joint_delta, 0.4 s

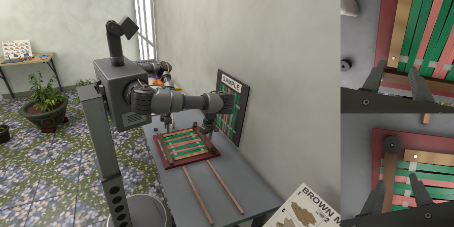R joints 80 18 -110 86 -66 -8 59, 517 -158 91, 0 0 -100, -99 -15 0, 44. L joints 78 8 -116 117 -70 -23 4, 345 88 91, 0 0 -100, -23 -97 0, 44. Torso joints 931. Base. Camera -175 -957 908, 40 76 -51, 88 -48 -3

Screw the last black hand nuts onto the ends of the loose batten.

R500498500499499500501500 L500502500504500498502500 B515502623
